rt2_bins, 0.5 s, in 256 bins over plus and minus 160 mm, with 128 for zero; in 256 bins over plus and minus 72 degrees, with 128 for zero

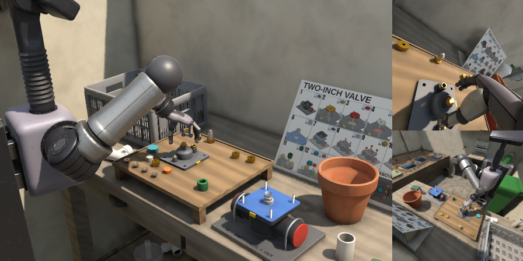R 463 21 123, 0 0 -100, 90 -43 0, 69, tips 12 -1 105, 20 80 105, 5 80 105, -8 34 56. Base. Camera -179 -1133 768, 47 78 -42, 85 -53 -4

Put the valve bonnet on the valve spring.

0 127 128 109 128 128 128 38 128 128 128 128 128 128 128 128 128 128 128 128 128 128 128
